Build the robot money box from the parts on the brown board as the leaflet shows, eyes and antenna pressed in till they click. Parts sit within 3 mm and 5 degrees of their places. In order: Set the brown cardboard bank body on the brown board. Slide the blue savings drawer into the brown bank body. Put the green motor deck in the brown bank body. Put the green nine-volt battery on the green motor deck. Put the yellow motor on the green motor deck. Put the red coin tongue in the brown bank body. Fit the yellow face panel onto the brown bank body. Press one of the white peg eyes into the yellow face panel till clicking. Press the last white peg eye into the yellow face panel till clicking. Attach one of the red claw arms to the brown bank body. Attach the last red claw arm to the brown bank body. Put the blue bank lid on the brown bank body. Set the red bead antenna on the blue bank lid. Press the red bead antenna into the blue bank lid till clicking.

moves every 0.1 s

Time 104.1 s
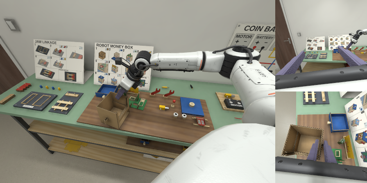C540 R475608372454587521541500591020e577542335 L385543239501507600600495500128e430579128 E461540

R499477501500502500500
R499477502500505500500
R495483504500510500500e493491503
R490491507500515500500
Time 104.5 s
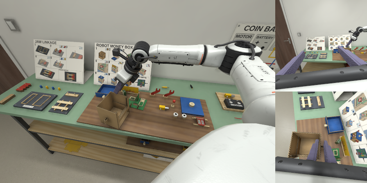C540 R473599373457587526551500586020e575538336 L385543239501507600600495500128e430579128 E461540

R486497509500518500500
R485501511500519500500
R484503511500519500500
R483503511500518500500
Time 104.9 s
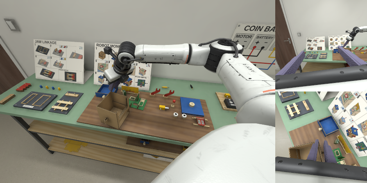C540 R466600378466587536574500568020e565538339 L385543239501507600600496500128e430579128 E461540

R483504511500518500500
R483505511500519500500
R482505511501519500500
R482505510501518500518
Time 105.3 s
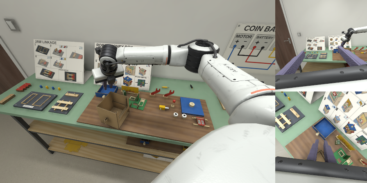C540 R458602383478587545590500544020e549539340 L385543239501507600600496500128e430579128 E461540

R483506509500518500500
R484507510500518500500
R484509509501518500500
R485511509501518500500
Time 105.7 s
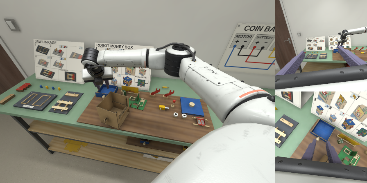C540 R451606387492587549599500517038e532541338 L385543239501507600600496500128e430579128 E461540

R486514508501518500500
R488517507500518500500
R489521506500517500500
R492524505501516500500
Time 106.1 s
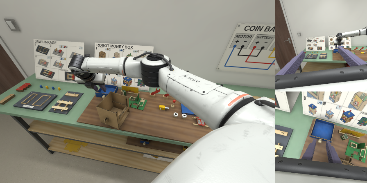C540 R446614390506587549599500489038e513545331 L385543239501507600600495500128e430579128 E461540

R496522503501512500500
R499517501501507500500
R500509501
hold
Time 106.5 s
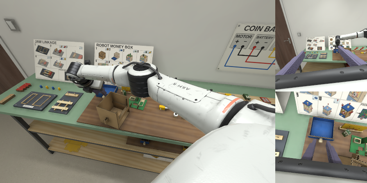C540 R446620391511587549598500479038e504549324 L385543239501507600600495500128e430579128 E461540

R499500500500500500500
hold
hold
hold
L500500501
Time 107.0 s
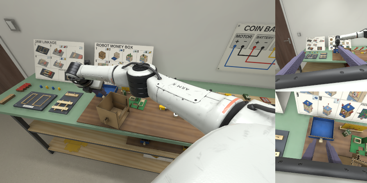C540 R445620391511587549598500479038e504549324 L385543239501507600600495499128e430579128 E461540

L500502502500500499500
L500504504500500498500e498503503
L499505507500500498500e496506506
L499507510500501497500e495506507
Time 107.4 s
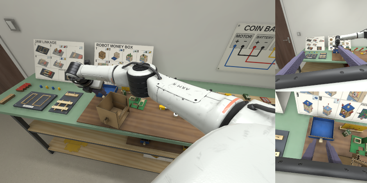C540 R445620391511587549598500479038e504549324 L385545241501507600600493499128e429580129 E461540

L499509512500501496500e494506508
L500511515500501496500e493507509
L502511518500501495500e492508511
L503512521499501494500e491509513
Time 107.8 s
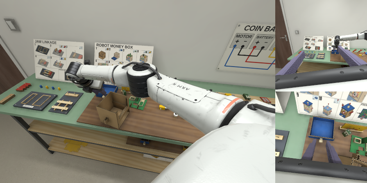C540 R445620391511587549598500479038e504549324 L385549248504506600599486497128e426584133 E461540

L504513523499502495500e490509514
L506514526499503495500e489509516
L509515529498503494500e488509517
L511515531498503494500e488508518
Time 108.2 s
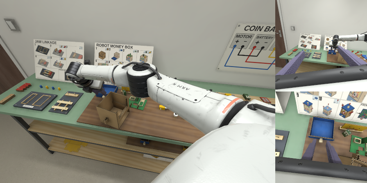C540 R445620391511587549598500479038e504549324 L388555260509508599597478493128e421588141 E461540

L514515533498503495500e487508520
L517515534497504496500e486507521
L520514535497504497500e484505522
L523513535496505497500e484504523
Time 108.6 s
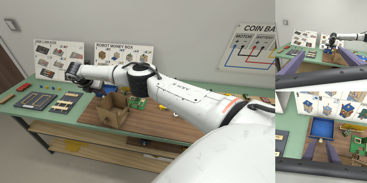C540 R445620391511587549598500479038e504549324 L396562275515511598595471488128e415591150 E461540

L526513535496505498500e484503525
L528513535496505499500
L530513533496505500500
L532514531496506501500e484497524
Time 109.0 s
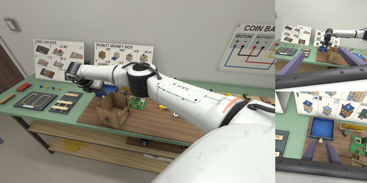C540 R445620391511587549598500479038e504549324 L408568291523517596593468483128e408592162 E461540

L533514529496506502500e483494523
L533514526496505504500e484493523
L533514523496505505500e484492523
L533515520496505505500e485491522
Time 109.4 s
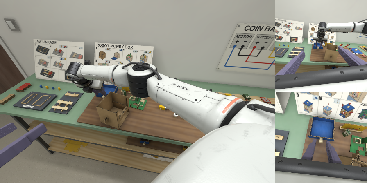C540 R445620391511587549598500479038e504549324 L423574303530524592593472476128e401589172 E461540

L531516517496505505500e486489521
L529516514496505506500e486488520
L527517511497505507500e487487518
L524517509497504507500e488487517
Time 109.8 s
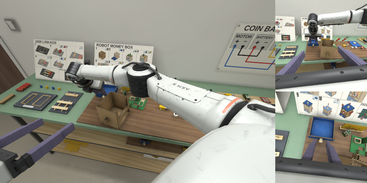C540 R445620391511587549598500479038e504549324 L437581310534532588593480471128e395584181 E461540

L521517507497504507500e489486516
L518517505497504507500e489486514
L515516503498503506500e490487512
L513515501498503506500e492488510
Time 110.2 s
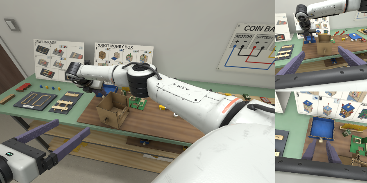C540 R445620391511587549598500479038e504549324 L445589312535539585594489467128e390579188 E461540

L511515500498503506500e493488509
L509514500498503505500e493488508
L506512499499502505500e494489507
L504510499499502504500e495490506
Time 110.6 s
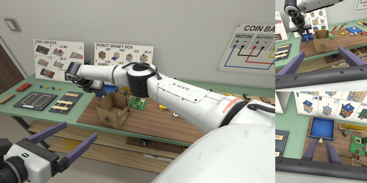C540 R445620391511587549598500479038e504549324 L449595312535544583593496463128e388574192 E461540

L504509499499502503500e496492505
L503507499499501503500e497494504
L501505499e498495503
L501502500500501501500e499498502
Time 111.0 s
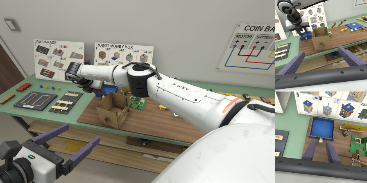C540 R445620391511587549598500479038e504549324 L450598312534546582592499462128e386571193 E461540

Le500500501
L500500500
hold
hold
R501506502 L500500500500500500460
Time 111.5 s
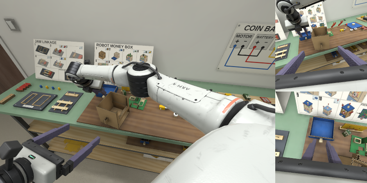C540 R445620391511587549598500479038e504549324 L450598312535546582592500461128e386571193 E461540

R501513503 L500500500500500500460
R501517504 L500500500500500500460
R501516505
R501514503 L500500500500500500460
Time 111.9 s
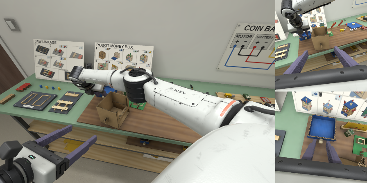C540 R446626393511587549598499479038e501552321 L450598312535546582592500461090e386571193 E461540

R500511503 L500500500500500500460
R500509502 L500500500500500500460
R500506501 L500500500500500500469
R500504502
